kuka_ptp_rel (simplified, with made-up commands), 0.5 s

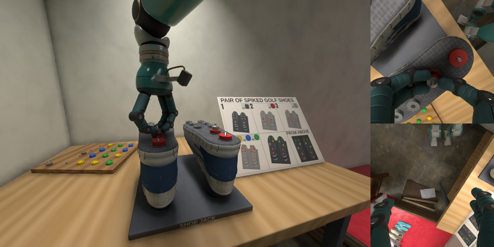R joints 106 60 -48 105 110 -114 -14, 412 -152 347, 0 0 -100, 1 100 0, 126, tips 0 -75 146, 12 74 147, -12 74 147. L joints 134 -19 118 137 80 84 108, 320 312 180, 0 0 -100, -96 -29 0, 10, tips 0 17 129, 12 -10 131, -12 -11 131. Torso joints 456. Base. Head 46 11. Camera 171 66 256, 68 70 -19, 72 -70 0

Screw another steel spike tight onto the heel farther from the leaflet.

R: PTP_REL {A1 -0.17, A2 -0.11, A3 -0.10, A4 -0.09, A5 -0.12, A6 0.07, A7 -0.09}
L: PTP_REL {A1 2.90, A2 1.72, A3 3.75, A4 -0.52, A5 -0.98, A6 -3.34, A7 -62.27}
L: GRIP(0.0)
L: SET_index({index_x 0.0, index_y 0.9, index_z -0.1})
